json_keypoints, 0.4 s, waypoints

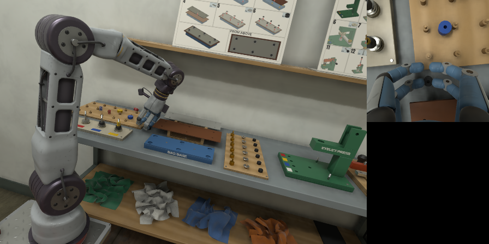R 641 -129 2, 3 35 -94, 100 -8 0, 8, tips 18 -14 129, 18 10 129, -18 16 131, -18 -15 131. Base. Camera -172 -417 379, 92 14 -36, 21 -97 15
{"arm": {"points": [638.3, -171.4, 114.4, 627.3, -128.3, 2.0, 655.5, -130.5, 2.0], "thumb": [18.4, -13.8, 129.4], "index": [18.4, 10.4, 128.6], "middle": [-18.4, 15.6, 130.6], "ring": [-18.4, -15.1, 130.6]}, "base": [0.0, 0.0, 0.000]}

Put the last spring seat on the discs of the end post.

{"arm": {"points": [631.0, -151.6, 138.5, 619.4, -109.9, 25.8, 645.4, -110.7, 25.9], "thumb": [18.4, -12.1, 128.6], "index": [18.4, 10.0, 128.5], "middle": [-18.4, 8.7, 127.3], "ring": [-18.4, -8.0, 127.5]}, "base": [0.0, -0.2, 0.000]}
